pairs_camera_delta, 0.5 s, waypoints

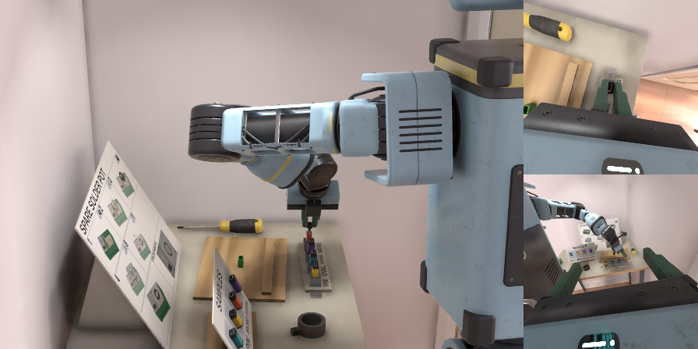R 546 -110 1775, -99 8 7, 2 -46 89, 110. L 108 104 1961, -2 62 78, 100 0 3, 11. Base. Camera 955, 1 -92 -40

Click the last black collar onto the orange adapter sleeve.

R: position x=+0 y=+0 z=+0 | L: position x=-1 y=+6 z=+2 rotation rx=+1.1 ry=+0.1 rz=-0.3 grip=-11 | base forward=+0 left=+0 turn_left=+0.0
